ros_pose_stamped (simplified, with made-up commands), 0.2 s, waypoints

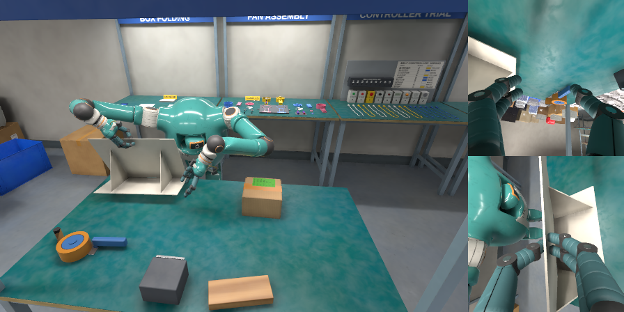R 374 -242 294, -38 53 -76, 87 -7 -49, 0, tips 0 -5 144, 12 9 145, -12 10 145. L 564 36 171, 5 -58 -82, 97 22 -9, 77, tips 0 48 146, 12 -47 147, -12 -46 147. Base. Camera 1424 246 765, -89 0 -46, 0 100 -1
right_pose: {position: {x: 0.3737, y: -0.2423, z: 0.2942}, orientation: {x: -0.733, y: -0.585, z: -0.019, w: 0.348}}
right_gripper: {position: 0.0000}
right_thumb: {thumb_x: 0.0000, thumb_y: -0.0049, thumb_z: 0.1435}
right_index: {index_x: 0.0115, index_y: 0.0089, index_z: 0.1453}
right_middle: {middle_x: -0.0115, middle_y: 0.0105, middle_z: 0.1453}
left_pose: {position: {x: 0.5636, y: 0.0355, z: 0.1706}, orientation: {x: 0.585, y: 0.752, z: -0.222, w: 0.206}}
left_gripper: {position: 0.0766}
left_thumb: {thumb_x: 0.0000, thumb_y: 0.0476, thumb_z: 0.1456}
left_index: {index_x: 0.0115, index_y: -0.0466, index_z: 0.1466}
left_middle: {middle_x: -0.0115, middle_y: -0.0457, middle_z: 0.1467}
base: {forward: 0.0000, left: 0.0000, turn_left: 0.000}

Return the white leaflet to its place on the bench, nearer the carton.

right_pose: {position: {x: 0.3729, y: -0.2403, z: 0.2742}, orientation: {x: -0.729, y: -0.588, z: -0.018, w: 0.349}}
right_thumb: {thumb_x: 0.0000, thumb_y: 0.0132, thumb_z: 0.1325}
right_index: {index_x: 0.0115, index_y: -0.0063, index_z: 0.1383}
right_middle: {middle_x: -0.0115, middle_y: -0.0051, middle_z: 0.1382}
left_pose: {position: {x: 0.5633, y: 0.0355, z: 0.1708}, orientation: {x: 0.585, y: 0.752, z: -0.223, w: 0.206}}
left_gripper: {position: 0.0764}
left_thumb: {thumb_x: 0.0000, thumb_y: 0.0478, thumb_z: 0.1458}
left_middle: {middle_x: -0.0115, middle_y: -0.0456, middle_z: 0.1466}
base: {forward: 0.0001, left: 0.0001, turn_left: 0.000}
